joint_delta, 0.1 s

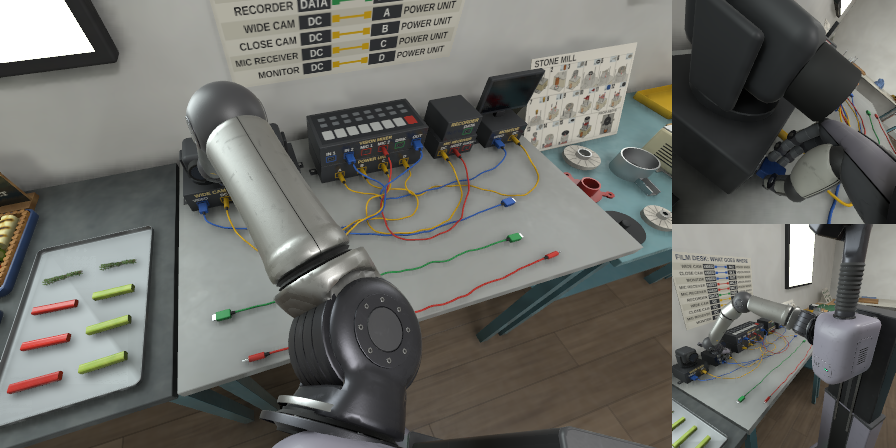R joints 119 41 -16 74 123 54 -26, 359 -576 34, 12 -22 -97, -87 -49 0, 13, tips 9 21 105, 20 44 104, 4 48 108, -8 37 47. Torso joints 826. Base. Head -77 53. Camera 66 -73 631, 14 -58 -80, -97 -23 0

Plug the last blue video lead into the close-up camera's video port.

R467506527452511516479487t508537484i497488494m499478487r500500500 B500500500 E501500
